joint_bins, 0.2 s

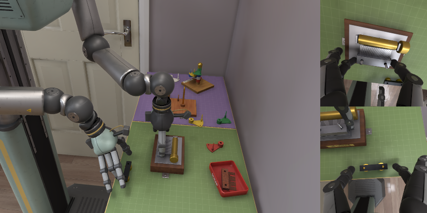R joints -37 10 -29 118 34 -46 83, 314 -144 54, 51 0 -86, 1 -100 1, 92, tips 0 -56 145, 23 101 131, 0 54 147, -23 102 129. L joints 10 -6 -48 82 46 -92 99, 422 -39 61, 3 0 -100, 11 -99 0, 80, tips 0 50 145, 23 -79 145, 0 -48 146, -23 -79 145. Torso joints 924. Base. Camera 465 -706 666, -7 83 -56, 99 10 3

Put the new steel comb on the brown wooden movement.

128 128 128 128 128 128 128 187 128 128 128 128 128 128 128 128 128 128 128 128 128 128 128 128 128 128 128 168 128 129 128 128 128 128 128 127 128 128 128 128 128 128 128 128
